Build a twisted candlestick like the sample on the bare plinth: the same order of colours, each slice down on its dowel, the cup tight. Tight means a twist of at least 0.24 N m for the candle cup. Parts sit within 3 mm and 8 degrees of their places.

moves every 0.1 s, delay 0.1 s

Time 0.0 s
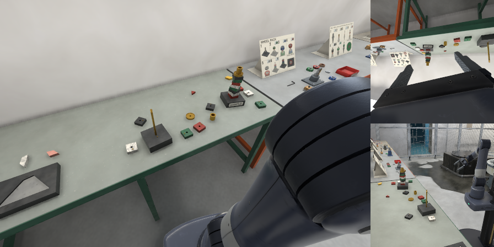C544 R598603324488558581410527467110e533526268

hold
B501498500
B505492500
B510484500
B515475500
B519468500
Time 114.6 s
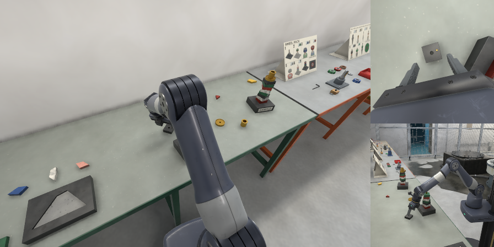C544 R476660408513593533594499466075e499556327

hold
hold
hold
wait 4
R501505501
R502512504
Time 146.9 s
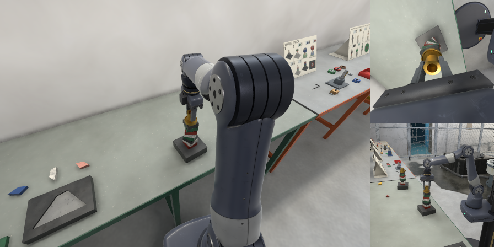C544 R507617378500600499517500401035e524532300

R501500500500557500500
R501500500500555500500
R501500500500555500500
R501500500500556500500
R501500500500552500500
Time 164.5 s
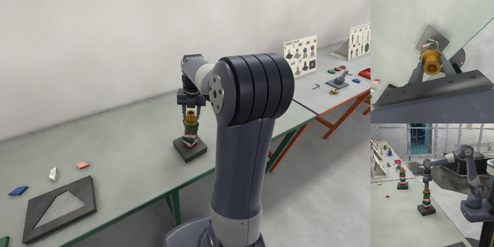C544 R507617378499600500599501511045e524532300

R501500499500444500500
R501500499500444500500
R500499500500444500500
R500499500500444500500
R500500499500444500500
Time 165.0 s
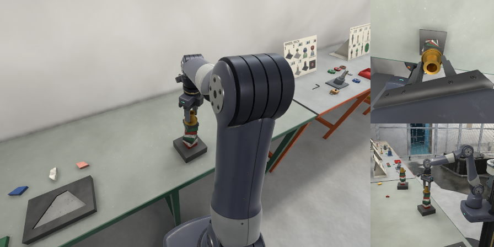C544 R507617378499600500540501592045e524532300

R501500499500444500500
R501499500500444500500
R501499500500444500500
R501500499500445500500
R501500499500445500500
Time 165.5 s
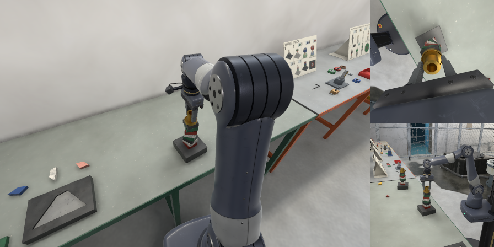C544 R508617378500600499441501580045e524532300

R500499499500444500500
R500499499500444501500
R501500500500456501460
R501501500501479500460
R500501499501495500461
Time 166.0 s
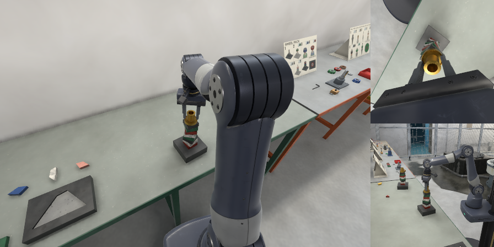C544 R507618378499600499400499503036e524532300

R501500499500500500500
hold
hold
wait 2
R501500499500523500500
R501500499500547500500
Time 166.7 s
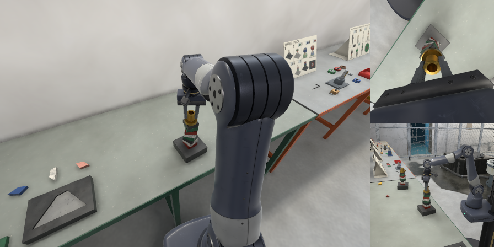C544 R507618378500600500400500506035e524532300

R501500499500555500500
R501500499500555500500
R501500499500557500500
R501500499500556500500
R500500499500556500500
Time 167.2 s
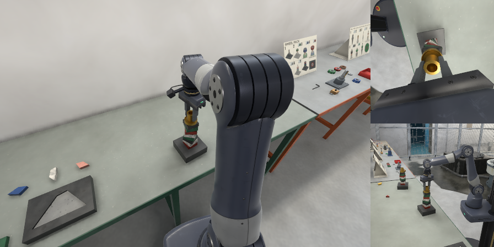C544 R508618378500600500445500583035e524532300

R500500499500556500500
R500500499500555500500
R500500500500556500500
R500500500500556500500
R501500500500556500500
